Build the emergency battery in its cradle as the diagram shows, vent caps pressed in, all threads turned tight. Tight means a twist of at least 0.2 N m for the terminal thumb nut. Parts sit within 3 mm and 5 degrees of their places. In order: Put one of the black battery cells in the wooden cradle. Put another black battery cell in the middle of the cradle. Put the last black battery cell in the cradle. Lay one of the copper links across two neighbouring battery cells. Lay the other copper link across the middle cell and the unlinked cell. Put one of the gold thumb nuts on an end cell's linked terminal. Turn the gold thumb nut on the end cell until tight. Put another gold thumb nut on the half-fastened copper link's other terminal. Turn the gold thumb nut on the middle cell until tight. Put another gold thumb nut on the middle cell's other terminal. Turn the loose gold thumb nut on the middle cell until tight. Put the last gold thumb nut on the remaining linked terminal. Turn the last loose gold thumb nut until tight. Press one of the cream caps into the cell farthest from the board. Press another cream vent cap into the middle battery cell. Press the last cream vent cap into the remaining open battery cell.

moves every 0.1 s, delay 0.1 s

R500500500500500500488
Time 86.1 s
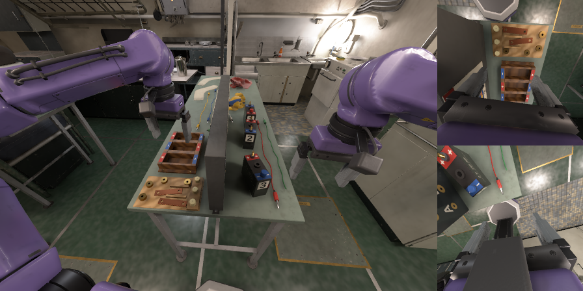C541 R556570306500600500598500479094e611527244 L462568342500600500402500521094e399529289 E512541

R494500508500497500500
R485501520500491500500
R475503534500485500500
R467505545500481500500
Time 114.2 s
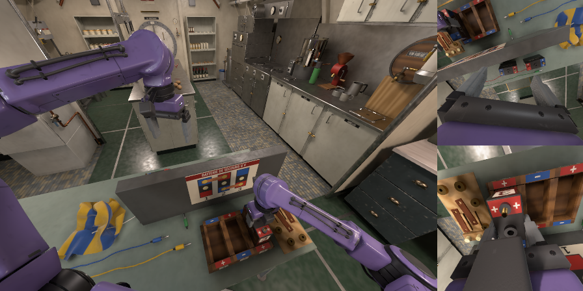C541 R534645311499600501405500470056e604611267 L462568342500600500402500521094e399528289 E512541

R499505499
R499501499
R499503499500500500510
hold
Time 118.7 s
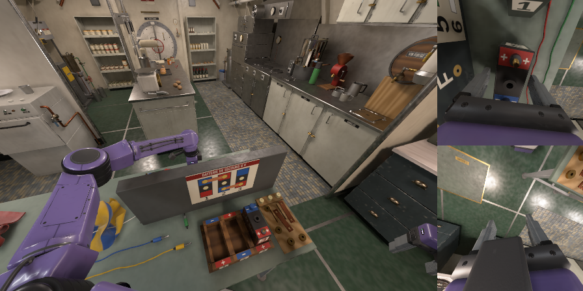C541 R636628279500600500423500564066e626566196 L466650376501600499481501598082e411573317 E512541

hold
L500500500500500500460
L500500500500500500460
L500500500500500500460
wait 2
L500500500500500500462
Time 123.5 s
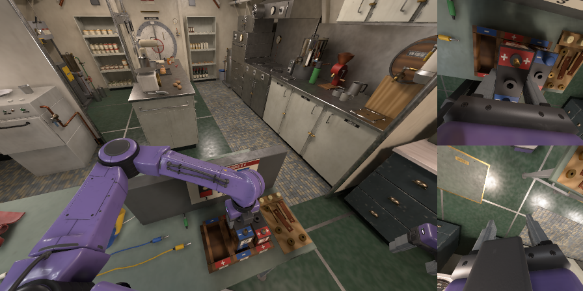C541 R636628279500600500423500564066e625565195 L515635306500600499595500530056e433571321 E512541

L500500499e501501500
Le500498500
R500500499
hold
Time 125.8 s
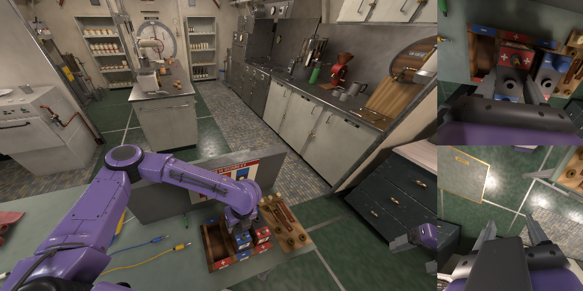C541 R636628279500600500423500564066e625565195 L515643305500600500596500530056e433575321 E512541

hold
hold
L500500498
L500505498
L500508499
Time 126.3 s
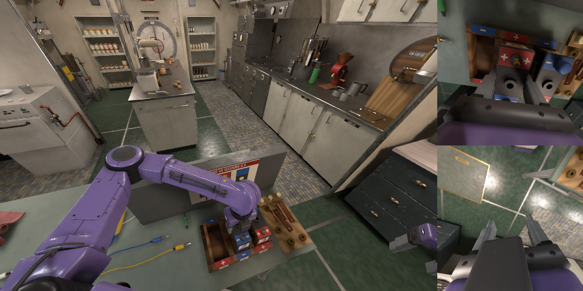C541 R636628279500600500423500564066e625565195 L515644305500600500595500530056e434576321 E512541

L499506499
hold
L499502499500500500510
hold
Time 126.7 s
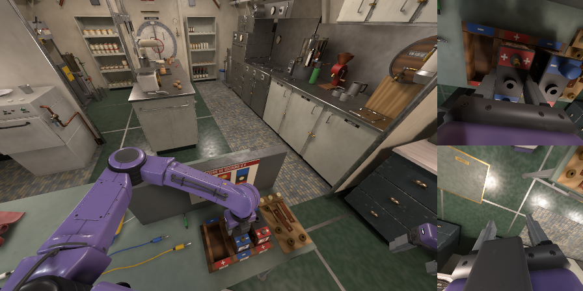C541 R636628279500600500423500564066e625565195 L515648305500600500596500530056e434577321 E512541

L499500499
L499486500e500494500
Re500501500 L499469501e497483500
L497451502500499500500e493472499
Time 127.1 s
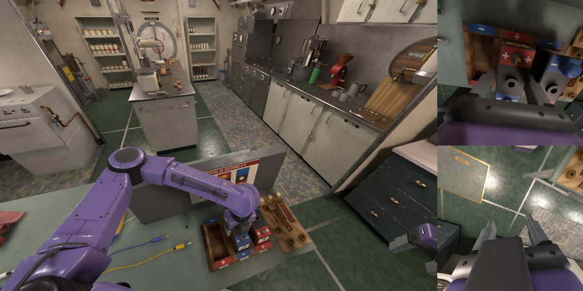C541 R636628279500600500423500564066e625565196 L515645305500600500595500530066e433575322 E512541

L494441502500498500516e491464497
L489437506500495500500e484462495
L483438509500492500500e478462492
L475441514500489500500e471463488
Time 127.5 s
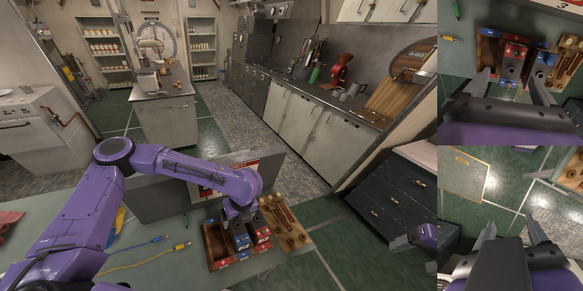C541 R636628279500600500423500564066e625565196 L512625307501600500594499533082e428562321 E512541

L468446518499486501500e466467485
L461452523499483501500e460473482
L457457526499480501500e458479480
L452464529500478500500e456485478
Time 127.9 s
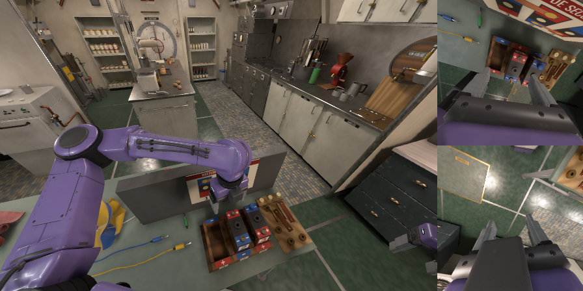C541 R636628279499600500423500564066e625565196 L501607313501600500587499549082e415552315 E512541

L449469530500477500500e456490476
L446476532500476501500e457495475
L445481533500475501500e460499475
L444485534499474501500e463503475
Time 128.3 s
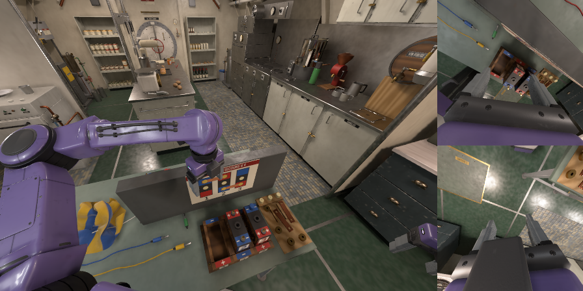C541 R636628279500600500423500564066e626565196 L484596323501600501571499571082e400550306 E512541

L443488534499473501500e466505476
L442492534500473501500
L442495535500473501500
L442499535500474501500
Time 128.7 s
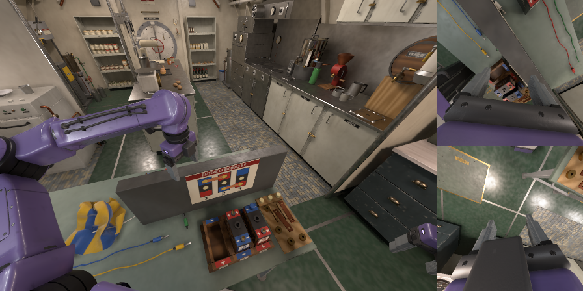C541 R636628279500600500423500564066e626565196 L465592335501600500546499589082e389552298 E512541

L442502535500474501500
L442507535500474501500e482514485
L442511534500474501500e485516488
L444518533500474500500
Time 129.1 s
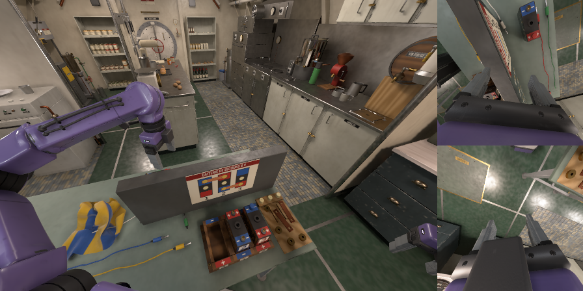C541 R636628279500600500423500564066e625565196 L445593347501600500516500599082e383557292 E512541

L446524532500475500500
L450534530500477501500
L455542527500480501500
L463551522500484501500
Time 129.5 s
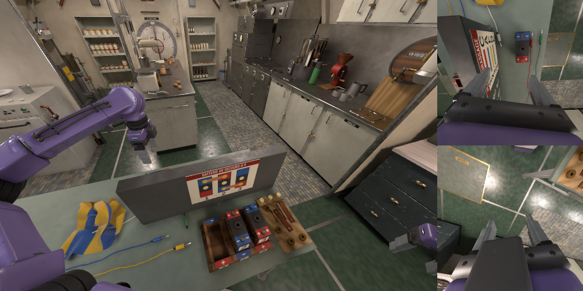C541 R636628279500600500423500564066e626565196 L427601358501600500487500599082e380561290 E512541

L471557517501487501500
L480561512501491501500
L487560508501494501500
L493552504
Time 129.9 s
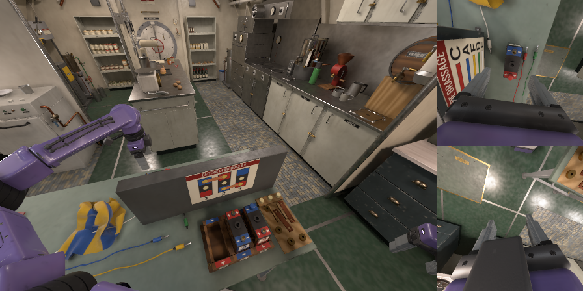C541 R636628279500600500423500564066e626565196 L418620364500600500473500596082e379566290 E512541

L496541502
L499525500e499509500
hold
hold
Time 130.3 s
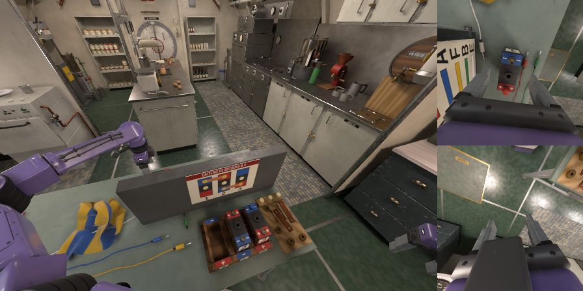C541 R636628279500600500423500564066e626565196 L417633364500600500471500596082e378569290 E512541

hold
L500500500
hold
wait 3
L500500501
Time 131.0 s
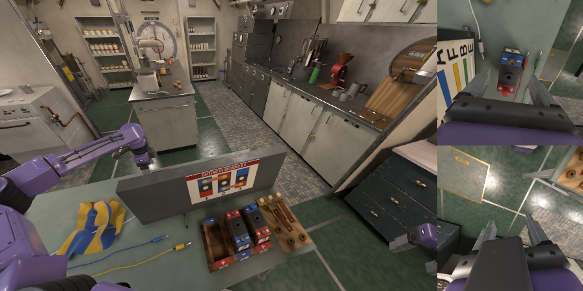C541 R636628279500600500423500564066e626565196 L417634364500600501471499596082e378570290 E512541

hold
hold
hold
L507511502
L513521504499499499500
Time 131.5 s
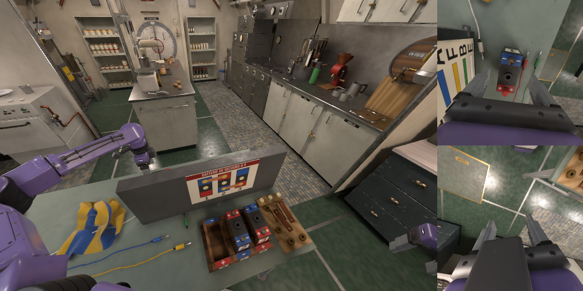C541 R636628279500600500423500564066e626565196 L417634365500600501471499596082e379570290 E512541

L516530505
L513532505
L508531503
L503528500
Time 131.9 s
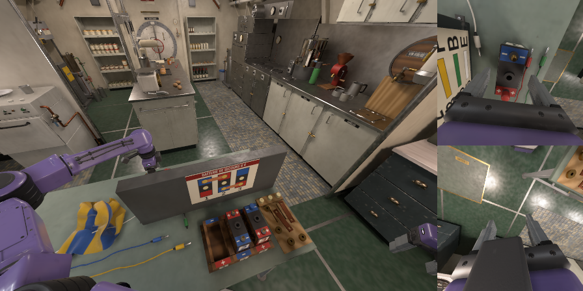C541 R636628279500600500423500564066e625565196 L422645366500600499470501595082e382571295 E512541

L501519499
L500509500
hold
hold
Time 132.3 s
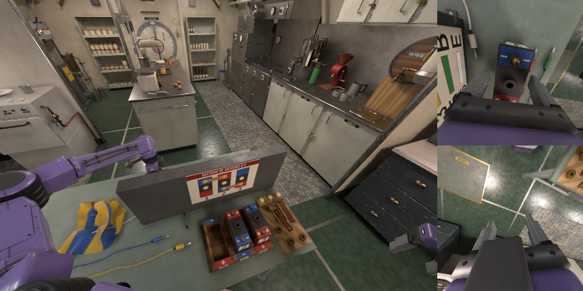C541 R636628279500600500423500564066e626565196 L422650366501600500470501595082e383572296 E512541

hold
L500500499500500500460
L500500499500500500460
L500500500500500500472
hold
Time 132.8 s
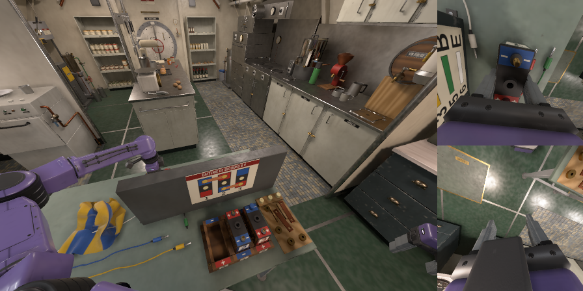C541 R636628279500600500423500564066e626565196 L422650366501600500470500595056e383572296 E512541

L499491500500501500500
L499475500500504500500
L499455501500508500500
L501435501501513500500e496488494
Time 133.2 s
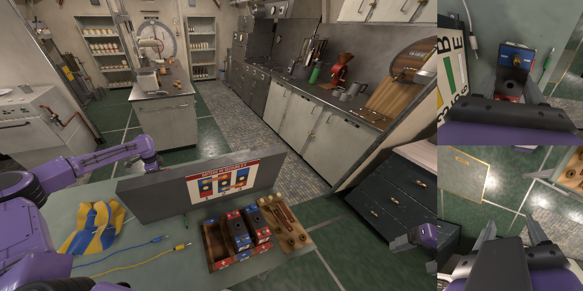C541 R636628278500600500423500564066e626565195 L422645365501600498474502597056e383571293 E512541

L503421499502516500500
L503417499502517500500
L503418501502517499500
L501423501502518499500
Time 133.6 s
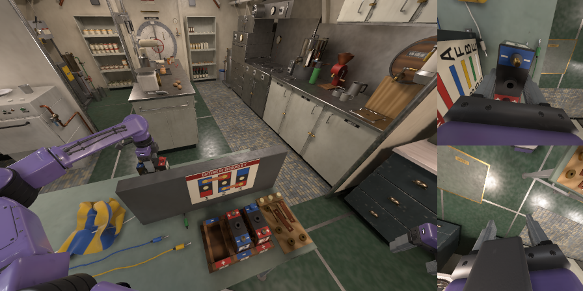C541 R636628279500600500423500564066e626565196 L421620366500600498493502600056e381565293 E512541

L501424501502518499500
L501423500502518500500e507483504
L504422498502518500500e510480506
L507423496502517500500e512477506
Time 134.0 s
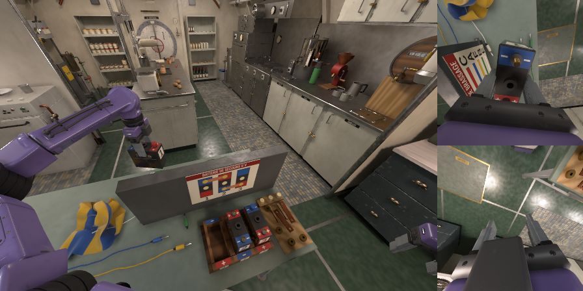C541 R636628278500600500423500564066e626565195 L421600366500600498511502599056e383560293 E512541

L514428489502517500500e510473500
L524437480502517500500e508475497
L536451469502518499500e505479495
L546467461501518499500e502485494
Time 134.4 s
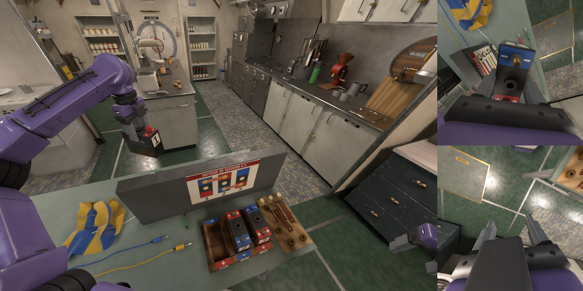C541 R636628278500600500423500564066e626565195 L428577360500600499534501594056e387551293 E512541

L551480455501518499500e501489495
L554490453501518500500e501491496
L554495452501518500500
L554496452501518500500
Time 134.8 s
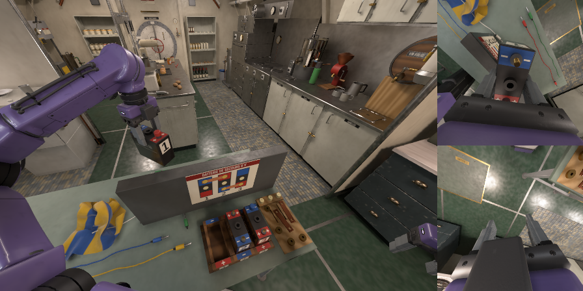C541 R636628279500600500423500564066e626565195 L445574346500600500553500585056e387548293 E512541

L553497452500518500500
L553496452500517500500
L553497452500517500500
L554497452501517500500e521487513
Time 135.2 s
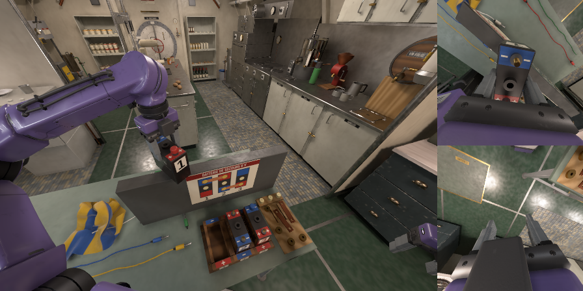C541 R636628279500600500423500564066e626565195 L463575330500600499569500572056e391544295 E512541

L554497452501518500500e525487515
L553497452500518500500e530485516
L552502453500518500500e533485516
L551509454500518500500e536487517
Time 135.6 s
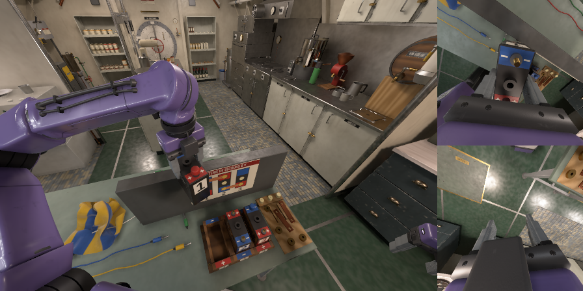C541 R636628279500600500423500564066e626565195 L481577314500600500583500556056e401540300 E512541

L545522458500518500500
L536536466500517500500
L525549476500516500500
L513558486500513500500e515529522
